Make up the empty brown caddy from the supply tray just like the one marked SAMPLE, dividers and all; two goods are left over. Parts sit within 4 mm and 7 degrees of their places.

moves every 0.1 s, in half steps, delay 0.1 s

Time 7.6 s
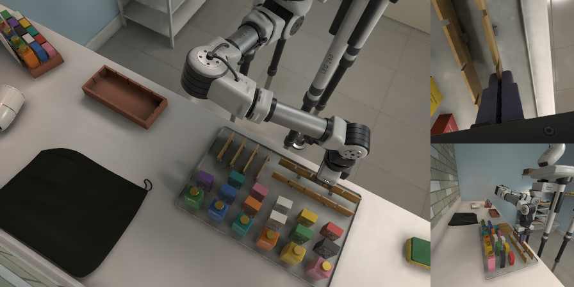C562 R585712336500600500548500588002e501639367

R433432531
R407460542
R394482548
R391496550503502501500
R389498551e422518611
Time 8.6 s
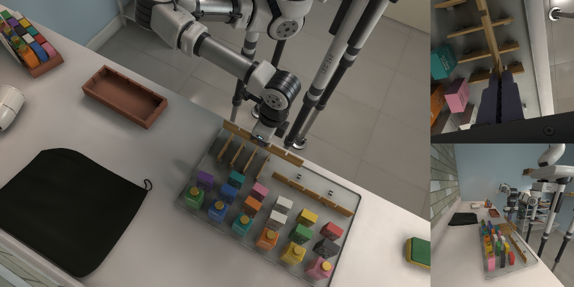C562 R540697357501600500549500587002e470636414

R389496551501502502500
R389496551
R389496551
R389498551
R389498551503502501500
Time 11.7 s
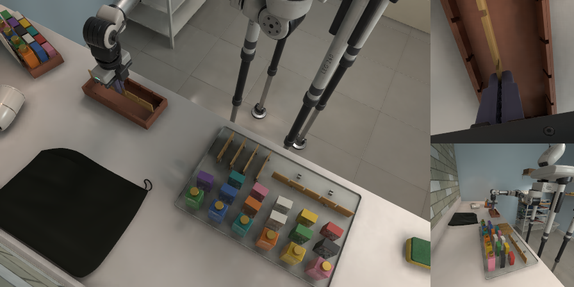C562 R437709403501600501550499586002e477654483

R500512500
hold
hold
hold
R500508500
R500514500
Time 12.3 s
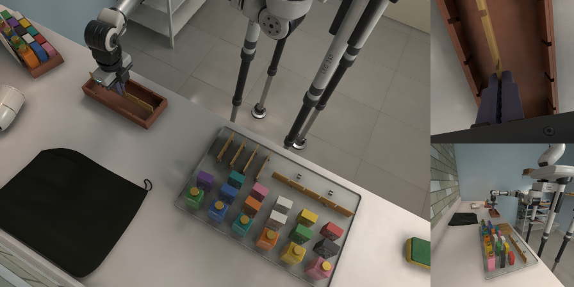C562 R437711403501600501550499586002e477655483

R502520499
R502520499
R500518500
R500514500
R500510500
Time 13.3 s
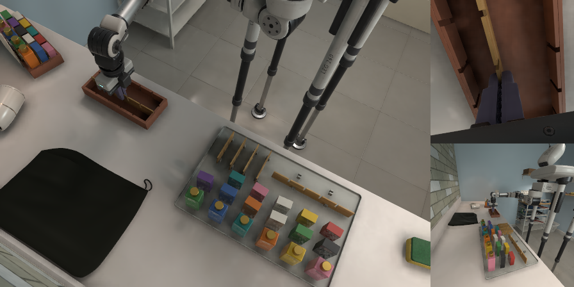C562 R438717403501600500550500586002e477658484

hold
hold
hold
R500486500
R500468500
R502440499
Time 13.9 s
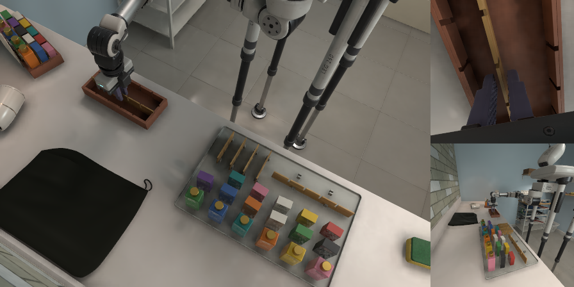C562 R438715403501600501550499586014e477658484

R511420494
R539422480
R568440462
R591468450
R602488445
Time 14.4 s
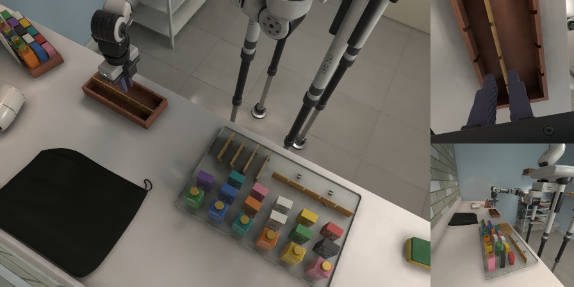C562 R447699398500600500550499586014e477649483

R605498443
R606500440
R607500442
R607500442500498500500e475498448
R605500443e474496437
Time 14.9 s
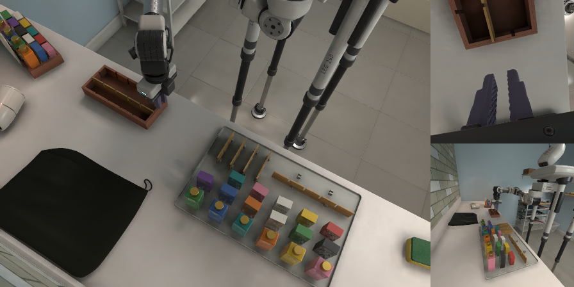C562 R474698383500600501550499586014e473645475

R605500443e475486427
R605498443499500498500
R607500442
R605500443
R605500443
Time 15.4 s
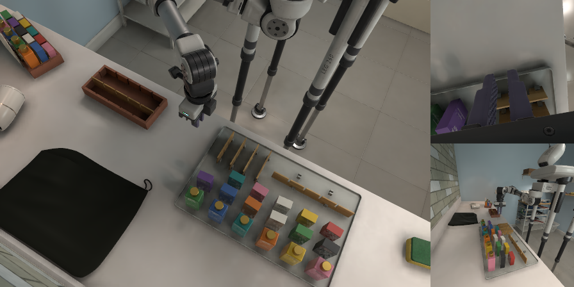C562 R501698369500600501550499587014e467642455

R605500443497498499500
R607500442
R607500442
R605500443
R605500443
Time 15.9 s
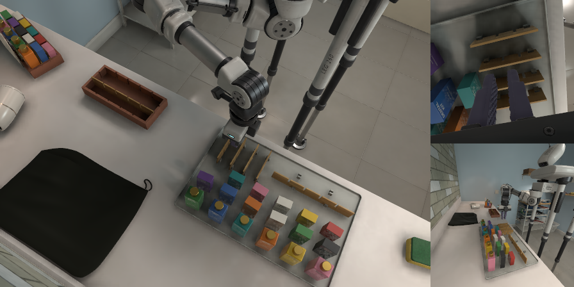C562 R528698355500600500549500587014e467636425

R605498443
R607498442500498500500
R608500444
R606500444
R604502444
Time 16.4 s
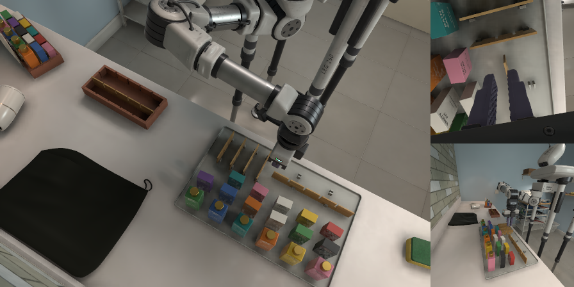C562 R555698341500600501548499588014e479632394

R604504444
R600514445
R578538459
R550562474
R522562486
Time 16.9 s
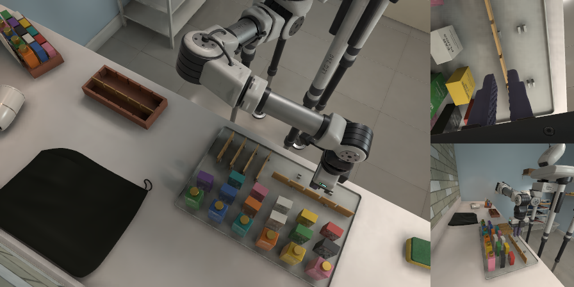C562 R579703329499600501548499588014e498633371

R507544496
R500522500
hold
hold
hold
R500510500500498500500
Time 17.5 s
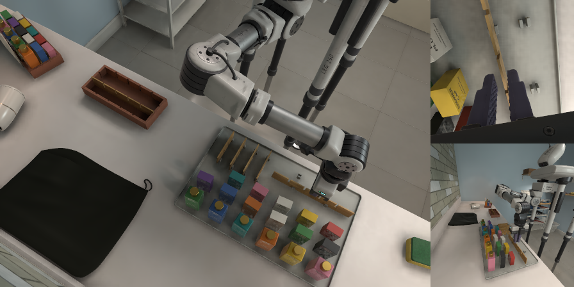C562 R580711327500600501548500588014e501638367

R500520500
R500530500
R500532500
R500524500
R500516500
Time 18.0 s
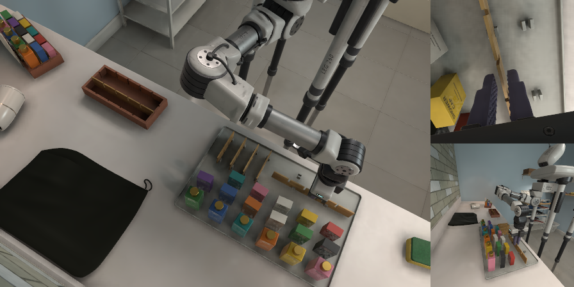C562 R580716327500600501548500588014e501640366

hold
hold
hold
R500500500500500500486
hold
hold
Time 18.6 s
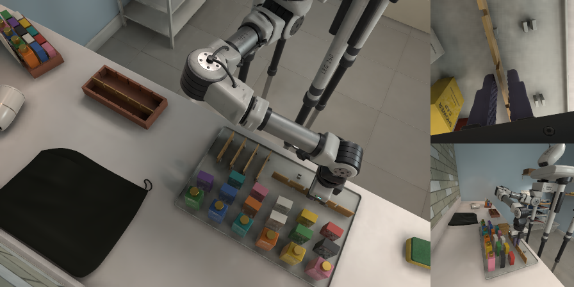C562 R580718327500600501548500588014e501641366

hold
hold
hold
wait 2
R500486500
R500468500
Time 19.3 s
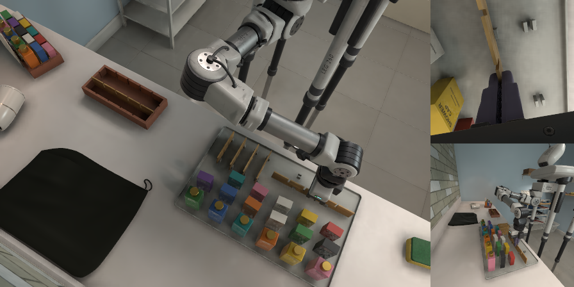C562 R580718327500600501548500588002e501641366

R498438501
R492418506
R467414519
R438430537
R413458550500502500500e426486579
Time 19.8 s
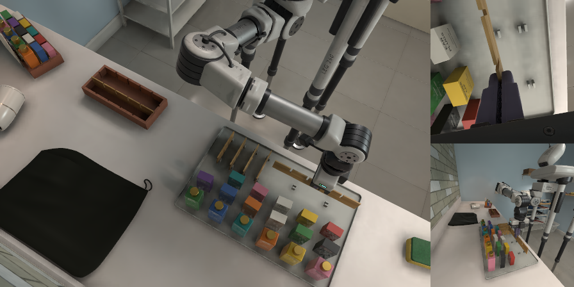C562 R576701330500600500548500588002e498634370

R402482558
R397494563502502499500
R396496564
R396496564
R395498562
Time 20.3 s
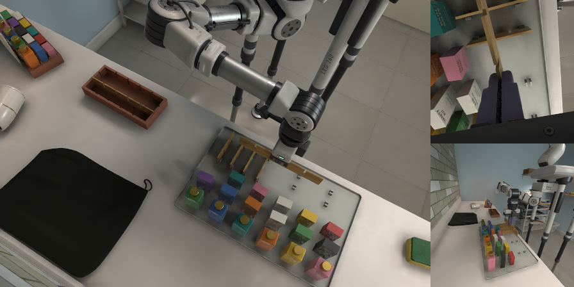C562 R551697345501600500549500587002e479632394

R396498561501502502500
R397496563
R397496563
R396496564
R395496562
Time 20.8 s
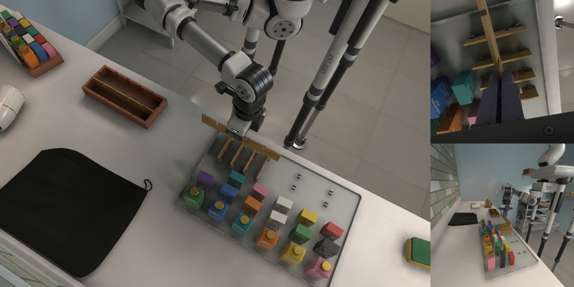C562 R525696360500600500549500587002e468635427

R395496562501502502500
R396496561
R397496563502502499500
R397496563502502499500
R396496564
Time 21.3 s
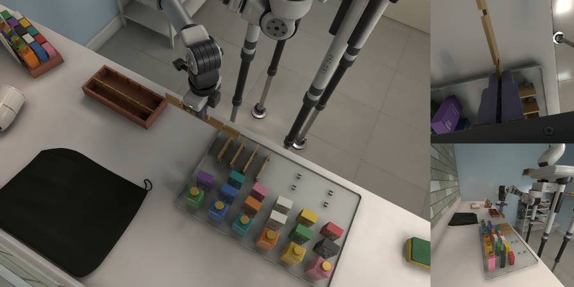C562 R498695376501600500550499587002e468641458

R397496563
R397496563501502502500
R396496561
R396496564
R396496564e523522544
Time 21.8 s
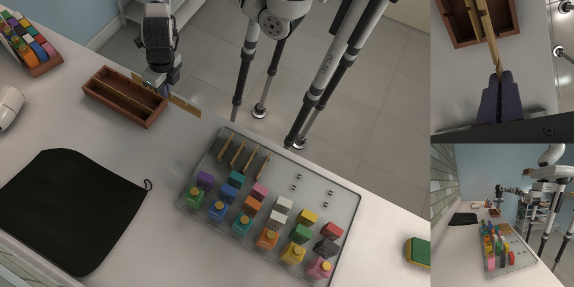C562 R472694391501600500551500586002e475646479

R397498563e519516533
R398500560500502500500e517512527
R402508558
R423534547
R447558532
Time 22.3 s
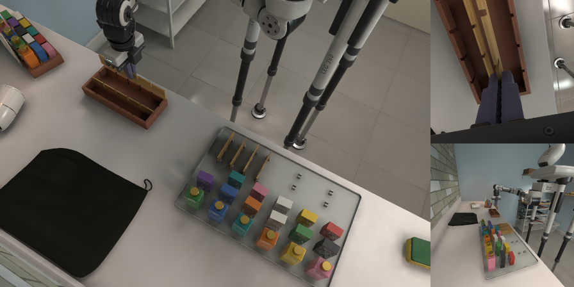C562 R446694407501600500552500585002e480650488

R473560514
R490544503
R500522500501500502500
hold
R502500499
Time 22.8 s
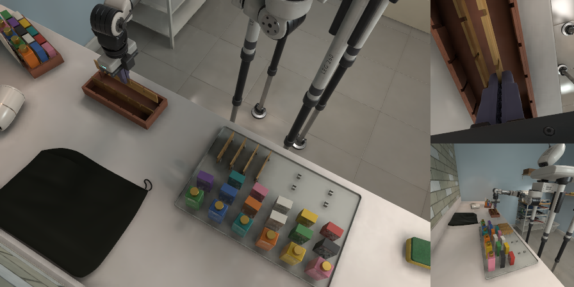C562 R441705409500600500552500585002e481656490

hold
hold
R500506500500498500500
R502512499500496500500
R502516499
R500514500
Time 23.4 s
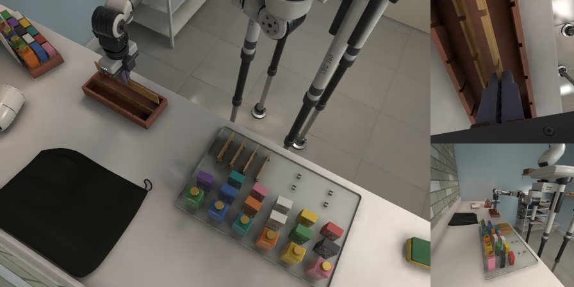C562 R442707409500600500550500586002e481656490

R498514501
R500512500
R500514500
R500516500
R500512500
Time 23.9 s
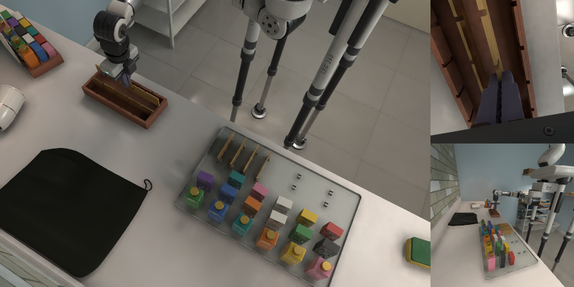C562 R442710409500600500550500586002e481658490

hold
hold
R500508500
R500516500
R500520500
R500520500
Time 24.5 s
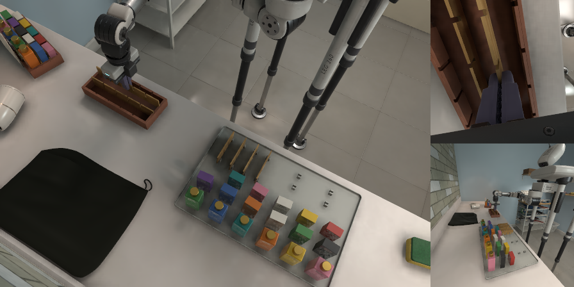C562 R442713409500600500550500586002e481660490

R500518500
R500514500
R500508500
R500506500500500500512
hold
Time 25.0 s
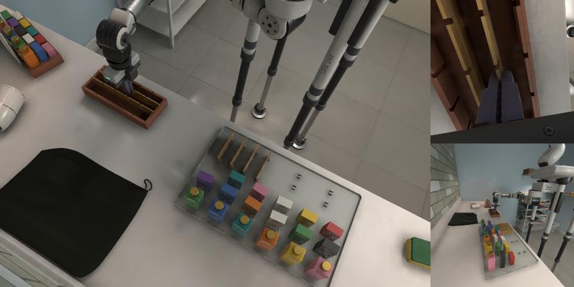C562 R442717409500600500550500586002e481661490

hold
hold
hold
hold
hold
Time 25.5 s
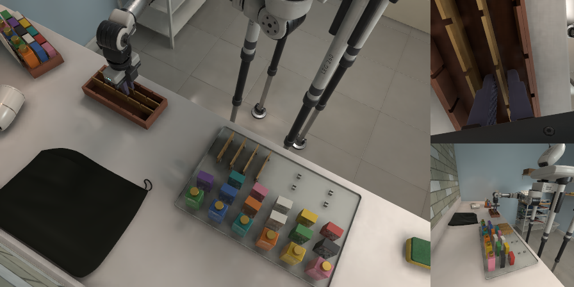C562 R442717409500600500551500586014e481662490

hold
R500488500
R500470500
R500442500
R505422497500504500500
R524422485500514500500
R544436472500526500500
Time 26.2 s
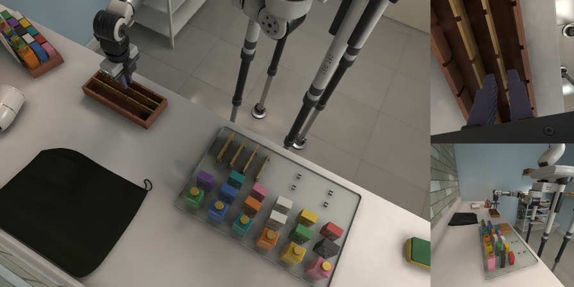C562 R442707409500600500551500586014e481656490

R560462464500534500500e493480486
R566484461500536500500
R569496459500538500500
R568498458500538500500
R568498458499540498500
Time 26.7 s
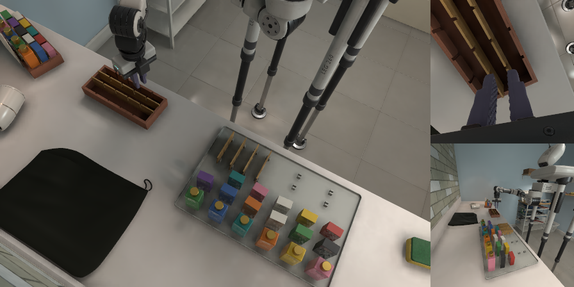C562 R456698401500600500573500568014e480651487

R568498458499540498500
R568498458500540500500
R569498459500538500500
R569498459498538501500
R568498458497538499500
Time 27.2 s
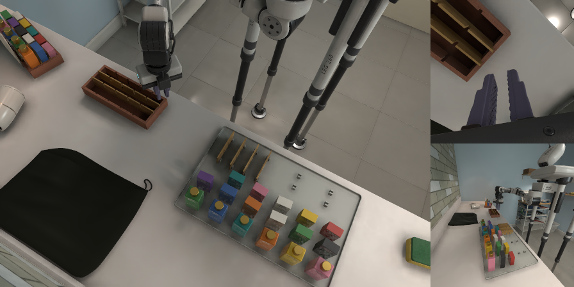C562 R474697390500600501592500540014e476646480

R568498458499540498500
R568498458499540498500
R567498460500540500500
R569498459500538500500
R569498459500538500500
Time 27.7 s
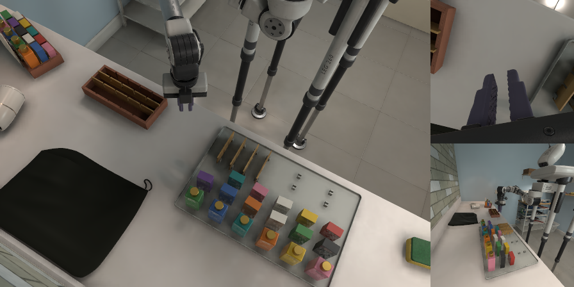C562 R491697380500600500600500506014e472640468

R569498459499538498500
R569496459500540500500
R568498458500540500500
R568502458500538500500
R565512459497536499500e497484425
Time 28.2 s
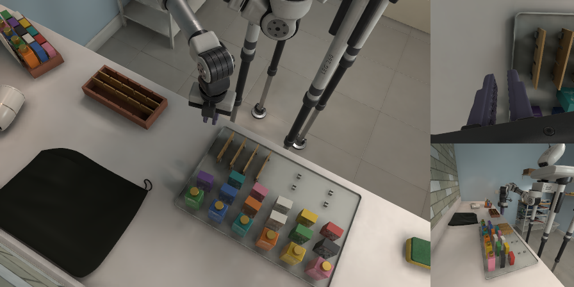C562 R509696370500600501596501472014e469631450

R550538471497528499500
R533564481499520498500
R515562490
R505542497
R501518502
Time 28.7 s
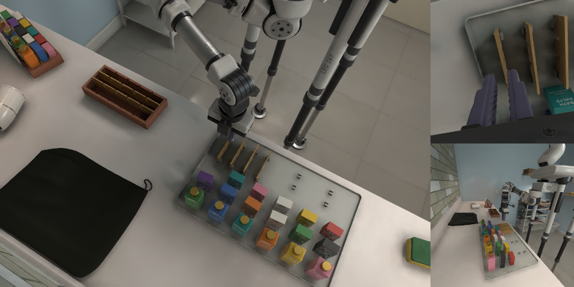C562 R520707363500600501588500452014e468631435

hold
R500500500
hold
hold
R500506500
R502514499
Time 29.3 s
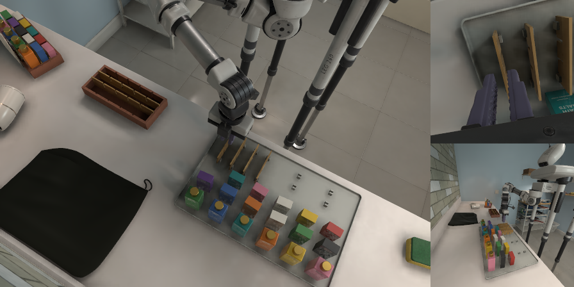C562 R520709363501600500588500452014e468632435

R502522499
R502524499
R500526500
R500526500
R500520500
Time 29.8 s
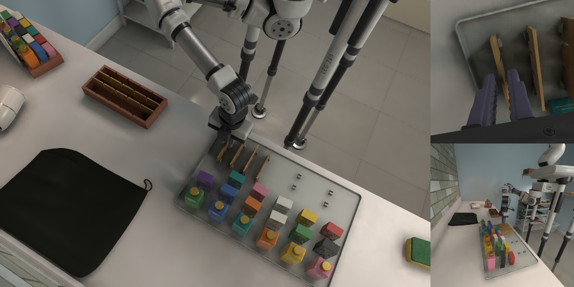C562 R520715363501600500588500452014e467634433

R500512500
R500506500
hold
hold
R500500500501500502486
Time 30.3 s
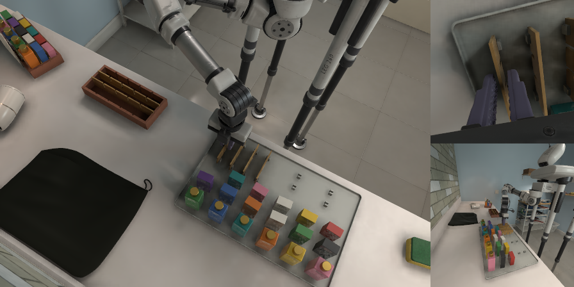C562 R520717363501600500588500452014e467636433

hold
hold
hold
hold
hold
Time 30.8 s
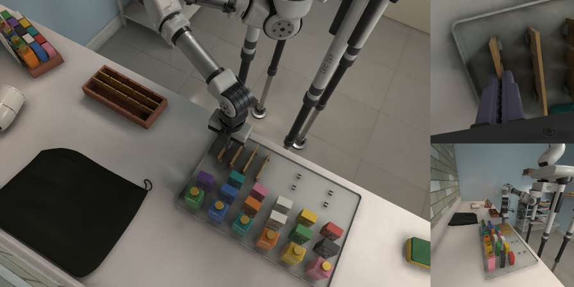C562 R520717363500600501588501452002e467636432

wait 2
R500486500
R500468500
R498440501
R493420504
R468414517
R442426532499502498500
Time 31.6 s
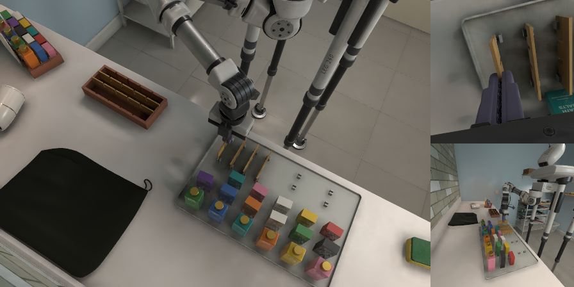C562 R520706363500600501588501452002e468630435

R416454546e510506605
R403478555500502500500e512520609
R395492559e516526604
R395492557501502502500
R395492557
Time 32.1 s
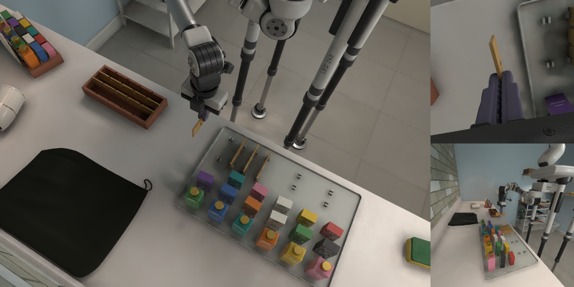C562 R500695374500600500587500452002e471631460

R395494557
R395494559500502500500
R395492559
R397492558501502502500
R396494556501502502500
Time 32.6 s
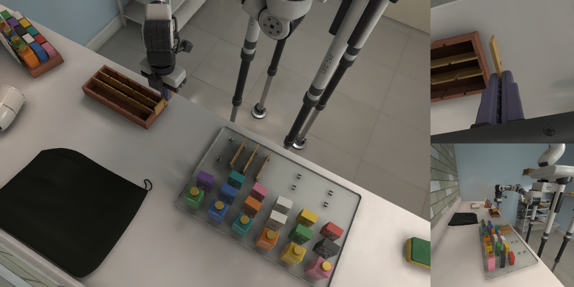C562 R473693389501600499587499450002e478636479

R396494556
R397494558
R397492558501502502500
R397492558
R396496556500502500500
